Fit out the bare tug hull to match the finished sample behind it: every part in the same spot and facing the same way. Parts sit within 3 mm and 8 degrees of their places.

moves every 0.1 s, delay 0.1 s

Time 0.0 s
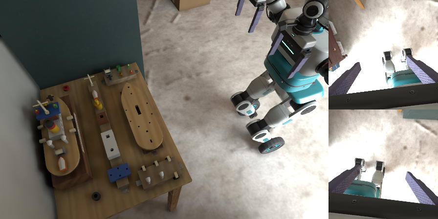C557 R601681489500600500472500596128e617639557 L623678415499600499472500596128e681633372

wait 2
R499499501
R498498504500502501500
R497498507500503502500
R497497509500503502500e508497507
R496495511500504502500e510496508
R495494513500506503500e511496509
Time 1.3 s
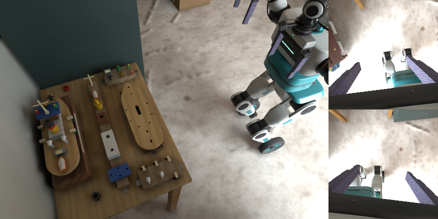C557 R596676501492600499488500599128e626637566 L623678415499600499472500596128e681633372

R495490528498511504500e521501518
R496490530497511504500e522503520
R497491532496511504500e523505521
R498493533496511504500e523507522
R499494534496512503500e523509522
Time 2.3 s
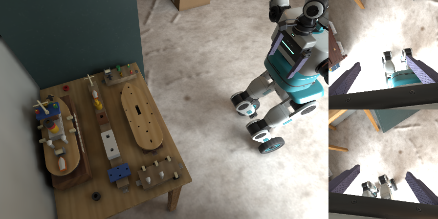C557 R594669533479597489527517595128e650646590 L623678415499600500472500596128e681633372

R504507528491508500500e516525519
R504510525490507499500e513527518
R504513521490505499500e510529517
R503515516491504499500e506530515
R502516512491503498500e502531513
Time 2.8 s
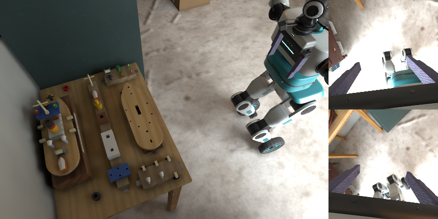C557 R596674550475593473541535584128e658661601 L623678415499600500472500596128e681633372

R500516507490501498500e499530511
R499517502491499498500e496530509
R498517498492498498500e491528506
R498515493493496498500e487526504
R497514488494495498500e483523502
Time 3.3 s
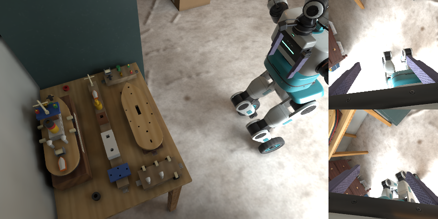C557 R596683552478587456543549576128e656679607 L623678415499600500472500596128e681633372

R497513485495494498500e480521500
R497511482496493498500e477520499
R496509480497492498500e474515496
R495507478498492499500
R495506477500492498500e473508492
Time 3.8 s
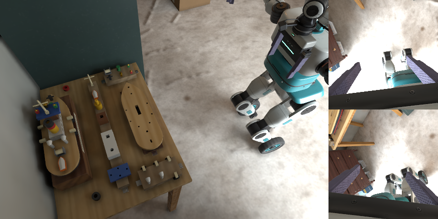C557 R594689544487583446536555576128e645690606 L623678415499600499472500596128e681633372

R495505477501492498500e470503490 Le500499499
R493505478502493497500e472498489 Le500501499
R492504479504495496500e475493488
R491504481505496496500e478490488
R491504484505497496500e481486488
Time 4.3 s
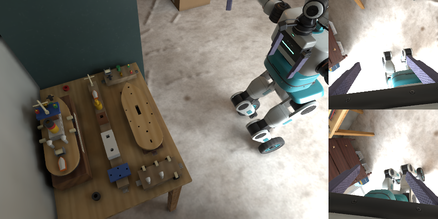C557 R591692532499585448528550582128e630690600 L623678415499600499472500596128e681633372

R491504486506499496500e483485488
R491504488508500497500e483485487
R491503490509500497500e485483487
R492502492509501498500e489480488
R492501494509502499500e493479489
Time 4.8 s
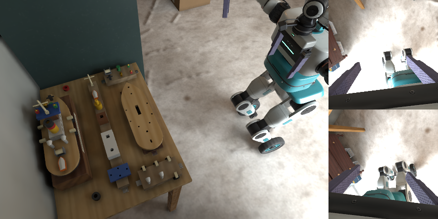C557 R587694525506591458529538588128e620682593 L623678415499600499472500596128e681633372

R492501497509503499500e495480490
R492500499509503500500e496480490
R493499500509503501500e498481491
R494498502509504501500e500480491
R493497504509505501500e501482492
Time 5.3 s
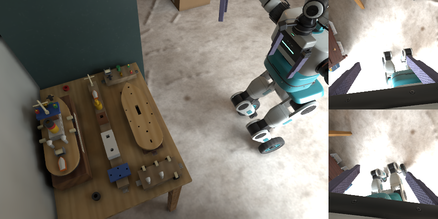C557 R582694523506597476534520592128e617670588 L623678415499600499472500596128e681633372

R494497505508505501500e502482492
R495497506507504501500e503483493
R495496506507504501500e504485494
R495496506506504502500e504487495
R496496506505504502500e504489496
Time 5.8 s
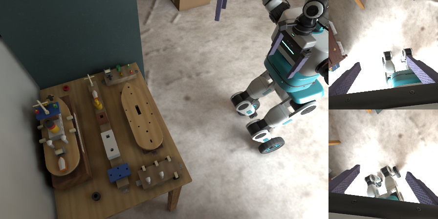C557 R579692525503600491541507591128e618661583 L623678415499600499472500596128e681633372

R497496506505504501500e504490496
R497497505504504501500e503491496
R498498504503503501500e503493498
R499498503502502501500e502495498
R499499502e501497499
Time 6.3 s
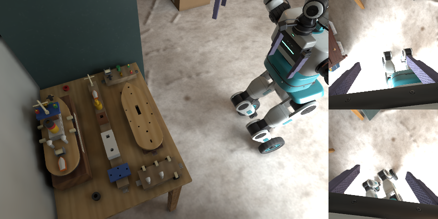C557 R577690528500600499548501588128e620656581 L623678415499600499472500596128e681633372

R499499501501500500500
hold
hold
B501500502
B508500508
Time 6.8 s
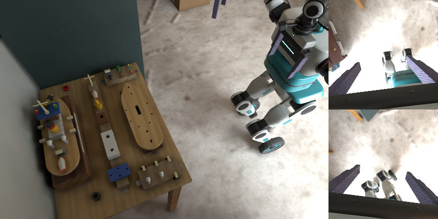C557 R577690529500600500548500588128e620655581 L623678415499600499472500596128e681633372

R500500500 B518500518
B528501530
R498501499 B537502541
R499500498 B546502550
L500500499 B554502557
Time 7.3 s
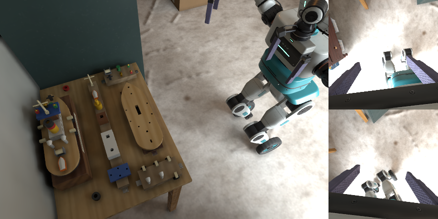C557 R562690515500600500541500591128e601655571 L618678406499600499464500593128e679633368

B559503563
L500501499 B563504568
B566505571
B567505573
R500500499 L500500499 B567504572
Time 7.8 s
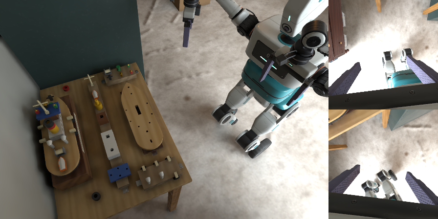C557 R530690475500600500520500598128e551655533 L608678380499600499445500583128e676633355

B565504570
B561504566
B555504560
B549503553
B541502545
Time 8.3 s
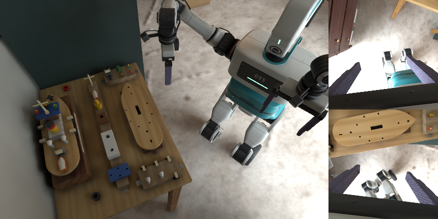C557 R503690413500600501492499600128e510654480 L604679344500600499423500564128e676633340

R500500501 B532501535
L500499501 B522500524
R500499502 L500499502 B512500513
R500499503 B504500503
L500500501 B503500492
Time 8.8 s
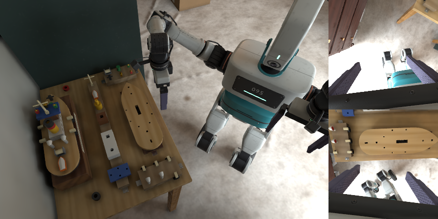C557 R497690386500600501480499598128e496655453 L605678329500600499416500555128e678633334

B505499482
R499501499 B509499472
R499501500 L499500500 B513500462
B516500453
L499500500 B518499446
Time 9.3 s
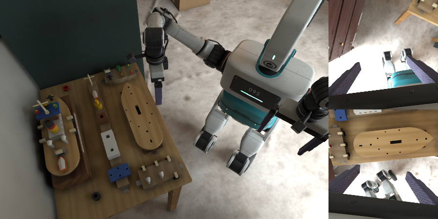C557 R492690393500600500488500599128e497655461 L596678328500600499421500561128e668633327

R499501501 B520499439
B522499433
B523498428
R500500500500501500500 B524498424
R500500501 L499500501 B525498421
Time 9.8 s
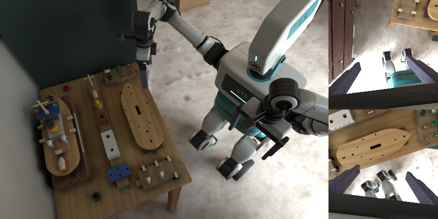C557 R482690416500600500512500599128e502655480 L567678327499600499438500578128e637633309

B526498420
B526498420
B525498421
B524498424
B523499428
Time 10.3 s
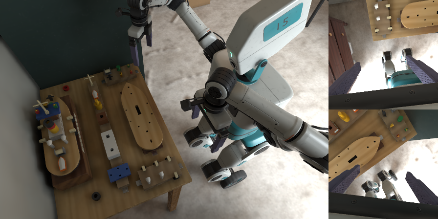C557 R477690447500600500542500591128e516655503 L532678337499600499464500593128e593633299

B522499433
B519499440
B517499447
B514499455
R500499499 L501500499 B512500463
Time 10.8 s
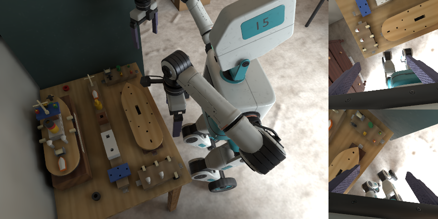C557 R480690472500600500562500578128e531655517 L506678352499600499488500599128e556633300

B509500473
R500500499 B506500483
R499500499500499500500 L500500499 B502500492
hold
hold
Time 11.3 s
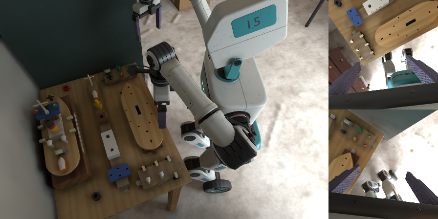C557 R482690481500600500569500572128e537655520 L498678359499600500497500600128e543633303

hold
hold
hold
hold
R495505498500505500460 L499507497500494500460
R489509496500511500460 L498514494500488500460
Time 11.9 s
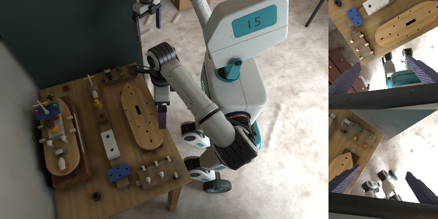C557 R482690481500600500569500573128e537655520 L498678359499600500497500600128e543633303

R484513494500515500460 L498519492500484500460e498508489
R482515493500517500460 L498521491500482500500e497510487
R481516493500518500460 L498522491500482500460
R481515493500518500460 L498522491500482500460e499510488
R481515493500518501474 L497522490500481500460e496512487
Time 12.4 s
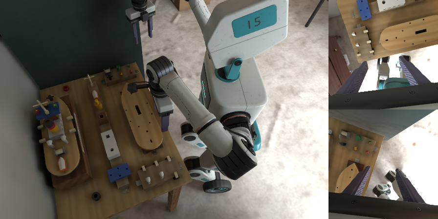C557 R474697477501600500586500551061e532654517 L497689355499600500468500595080e543636297

R481515492500518501500 L497522490501481499475e497511488
R482515493500518500500 L498522491500482499500e496513488
R482516493500518500500 L498523491500482500500e496513488
R481516493500518501500 L497522491500481500500
R481515493500518501500 L498522491500481500500e499511490
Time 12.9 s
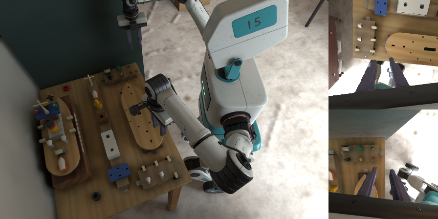C557 R464705474501600500598499519035e526654512 L496701350500600500437500578034e541643291

R481515493500518501500 L498522491500482500500e497515489
R481515493500518500500 L497522490500482500500
R482515493500518500500 L497522490500481500500
R482515493500518501500 L498522491500481500500e499511491
R481516493500518501500 L498522491500482500500e496515490
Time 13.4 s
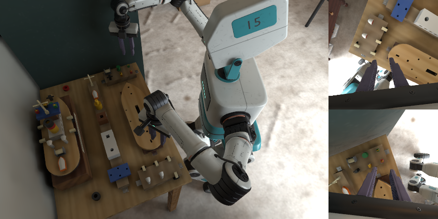C557 R454714470501600500599499484035e518655506 L494713345500600500414500551034e541649285

R481516493500518501500 L497522491500482500500
R481515493500518501500 L498522491500481500500
R482515493500518501500 L498522490499481500500e500512492
R481515492500518500500e485510487 L498522490500482500500e498516491
R481515492500518500500 L497522491500482500500e499514492
